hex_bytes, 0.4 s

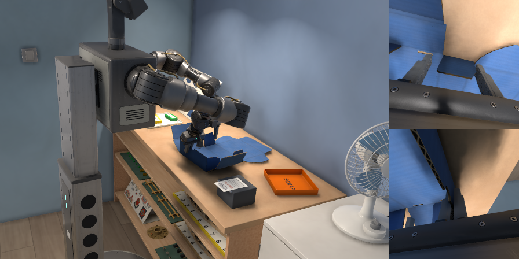R 10 785 1726, -23 91 35, -84 0 -55, 2. L 120 782 1884, 1 100 0, 84 -1 54, 81. Base. Camera 1629, 2 36 93, 100 -6 0

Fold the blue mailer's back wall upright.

800800800800800800FFF7F26CC6BD800800800455800800800
